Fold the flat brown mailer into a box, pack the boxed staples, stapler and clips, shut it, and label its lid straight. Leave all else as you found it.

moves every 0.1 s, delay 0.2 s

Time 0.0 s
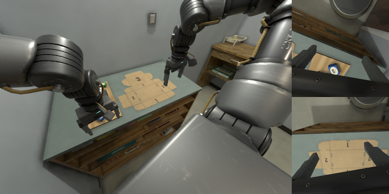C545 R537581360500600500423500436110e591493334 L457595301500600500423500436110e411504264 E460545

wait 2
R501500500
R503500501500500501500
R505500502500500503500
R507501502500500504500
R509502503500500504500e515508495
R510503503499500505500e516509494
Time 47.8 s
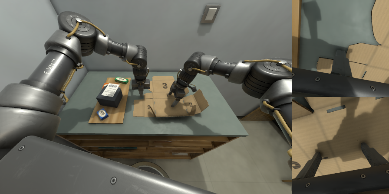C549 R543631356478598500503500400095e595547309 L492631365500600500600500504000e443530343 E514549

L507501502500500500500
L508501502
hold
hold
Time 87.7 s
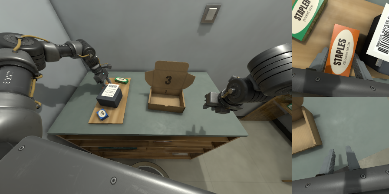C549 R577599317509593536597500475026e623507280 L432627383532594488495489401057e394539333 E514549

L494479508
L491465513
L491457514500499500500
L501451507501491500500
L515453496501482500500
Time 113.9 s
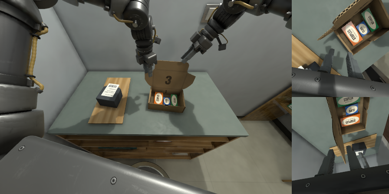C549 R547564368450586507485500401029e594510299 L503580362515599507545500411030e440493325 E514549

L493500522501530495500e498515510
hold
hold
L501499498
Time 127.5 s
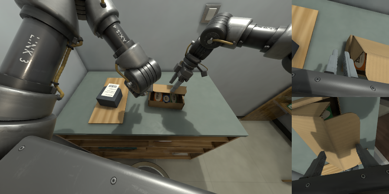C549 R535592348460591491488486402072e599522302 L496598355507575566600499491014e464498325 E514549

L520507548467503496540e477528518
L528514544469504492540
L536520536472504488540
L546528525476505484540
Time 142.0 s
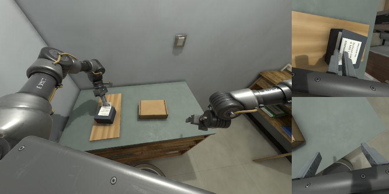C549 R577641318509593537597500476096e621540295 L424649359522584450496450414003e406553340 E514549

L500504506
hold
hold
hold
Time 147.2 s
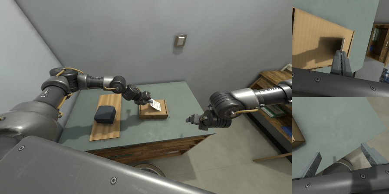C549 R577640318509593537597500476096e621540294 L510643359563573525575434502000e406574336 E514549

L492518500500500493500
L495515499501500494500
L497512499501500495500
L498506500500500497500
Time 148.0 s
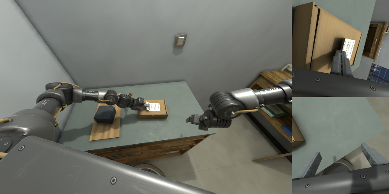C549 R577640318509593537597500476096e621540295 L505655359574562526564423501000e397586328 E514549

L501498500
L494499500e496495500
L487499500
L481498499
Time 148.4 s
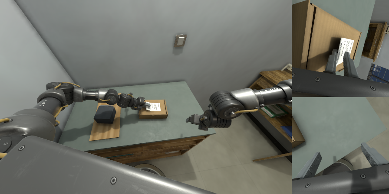C549 R577640318509593537597500476096e621540294 L505654359574562526564423501017e397585328 E514549

L479496499500500500494
L483488500
L490483500
L497487500
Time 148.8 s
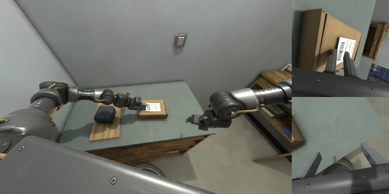C549 R577640318509593537597500476096e621540294 L498653359574562526564423502016e390582326 E514549

L500495499
hold
hold
hold
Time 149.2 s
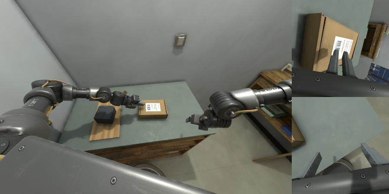C549 R577640318509593537597500476096e621540294 L496648359574562526564423501011e389580326 E514549

hold
L500500500
hold
hold
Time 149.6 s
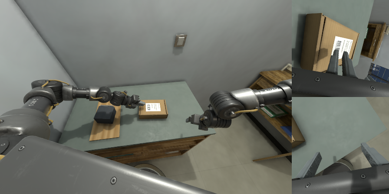C549 R577640318509593537597500476096e621540294 L496648359574562526564423501011e389580326 E514549

hold
hold
L499499500
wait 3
L513505499497501516490
L525510499495502532500e571469545
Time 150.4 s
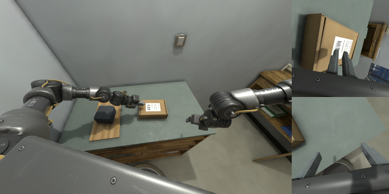C549 R577640318509593537597500476096e621540294 L496648359574562526564423501011e389580326 E514549

L532509502495502540500e603457551
L531509503495502542500e619459538
L529506502496502543500
L524504500497502540500
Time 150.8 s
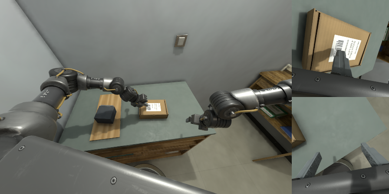C549 R577640318510593537597500476096e621540294 L506652359543588519590456503000e424566343 E514549

L514506499498501526500
L505511499
L499512500500499503500
L498509501500500501522
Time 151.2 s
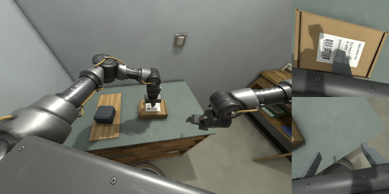C549 R577640318509593537597500476096e620540295 L513654360502599515600497502000e456561343 E514549

L499504500500500500500
hold
hold
L500501500500500500522
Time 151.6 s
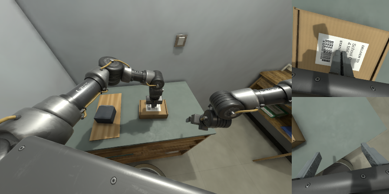C549 R577640318510593537597500476096e621540294 L514657360500599514600500503010e461563342 E514549

hold
hold
hold
L500501500500500500523
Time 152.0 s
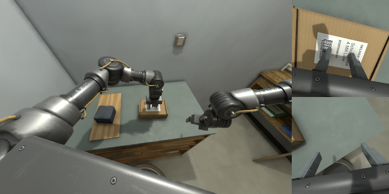C549 R577640318509593537597500476096e621540294 L514657360500599514600500503044e460563342 E514549

hold
hold
hold
L498501500500500500522
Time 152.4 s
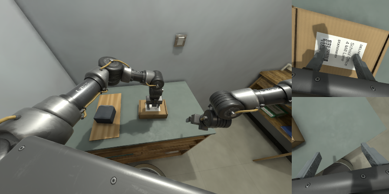C549 R577640318509593537597500476096e621540294 L514657360500599514600500503066e460563342 E514549

hold
hold
hold
hold
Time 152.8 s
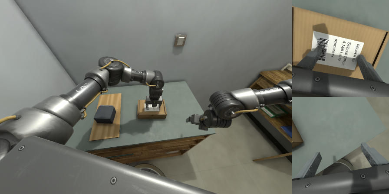C549 R577640318509593537597500476096e621540294 L514657359500599514600500503089e460563342 E514549

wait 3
L499482500
L498464500e494473504
L492455497e489458505
L481459492e481460504
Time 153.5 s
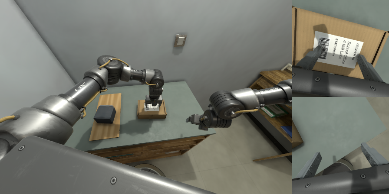C549 R577640318509593537597500476096e621540294 L513653359500599514600500503088e459562342 E514549

L472464489e474458503
L466470487e469466502
L462473486e464472501
L464476486e468469498
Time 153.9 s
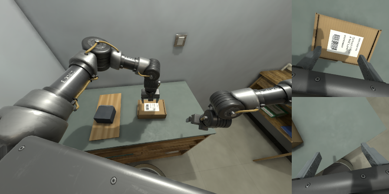C549 R577639318509593537597500476096e621539295 L505637356500599515600500503088e452545344 E514549

L477485491
L492494496
hold
hold
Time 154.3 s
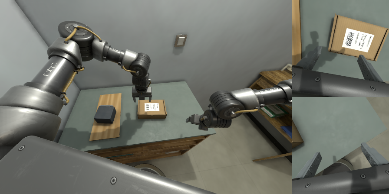C549 R577640318509593537597500476096e621540295 L494629352500599515600499503088e440533344 E514549

hold
hold
hold
L499500499
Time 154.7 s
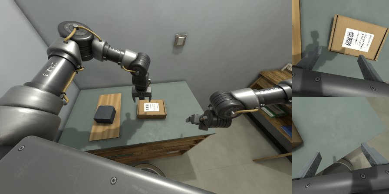C549 R577640318509593537597500476096e621540294 L494629352500599514600500503088e440533343 E514549

hold
L500500500
hold
hold
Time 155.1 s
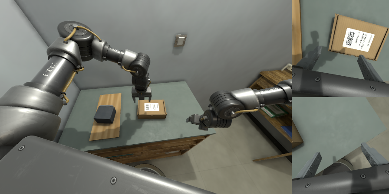C549 R577640318509593537597500476096e621540294 L493629351500599514600500503088e439534343 E514549

hold
hold
hold
hold
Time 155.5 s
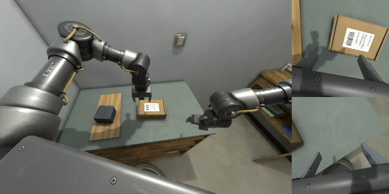C549 R577640318509593537597500476096e621540294 L494629352500599514600500503088e440533343 E514549

hold
hold
hold
hold
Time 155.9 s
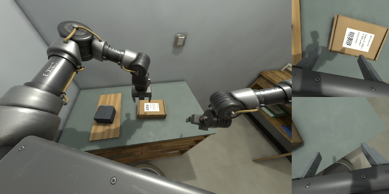C549 R577640318509593537597500476096e621540294 L493629352500599514600500503088e439533343 E514549

done
